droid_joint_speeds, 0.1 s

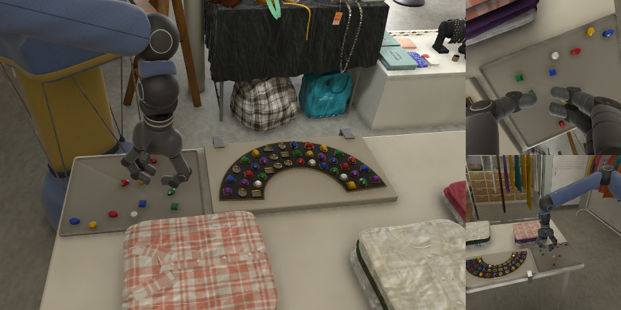R joints 114 29 -120 102 -73 21 -50, 746 -169 43, -11 -5 -99, -87 -47 12, 20, tips 0 -22 159, 15 20 160, -15 20 160. Torso joints 521. Base. Camera 1338 -530 725, -52 54 -66, 70 71 3

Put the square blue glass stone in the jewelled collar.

[-0.10, 0.04, -0.08, -0.03, -0.04, -0.05, 0.02, 0.87, 0.000, 0.000, 0.000, 0.000, 0.000, 0.000, 0.000, 0.000, 0.000, 0.000, 0.000, 0.000, 0.00]
